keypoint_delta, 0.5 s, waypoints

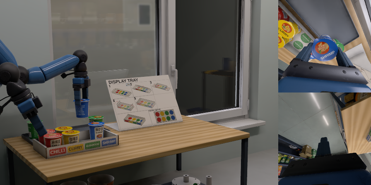R -333 334 1310, 42 90 12, -29 1 96, 0. L -295 351 1980, 0 100 0, 28 0 96, 78. Base. Camera 1357, 0 16 99, 100 2 0

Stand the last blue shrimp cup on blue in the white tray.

R500500500501500496498500504 L548501442543499467458499532 B500500500
